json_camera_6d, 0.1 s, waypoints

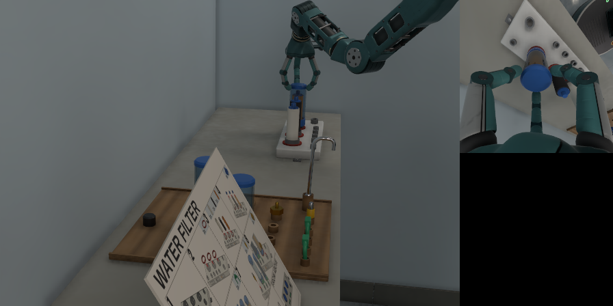R 221 -220 1898, -1 95 31, 1 31 -95, 56, tips 0 -37 152, 31 18 152, -32 18 152. Base. Camera 554, 1 -95 -31
{"arm": {"position": [0.221, -0.220, 1.898], "rotation": [1.000, 0.009, 0.015, 0.011, 0.310, -0.951], "gripper": 0.056, "thumb": [0.000, -0.037, 0.152], "index": [0.031, 0.018, 0.152], "middle": [-0.032, 0.018, 0.152]}, "base": [0.000, 0.000, 0.000]}

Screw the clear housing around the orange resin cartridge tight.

{"arm": {"position": [0.221, -0.220, 1.899], "rotation": [0.981, -0.045, 0.189, 0.194, 0.312, -0.930], "gripper": 0.051, "thumb": [0.000, -0.034, 0.152], "index": [0.026, 0.015, 0.152], "middle": [-0.028, 0.016, 0.151]}, "base": [0.000, 0.000, 0.000]}
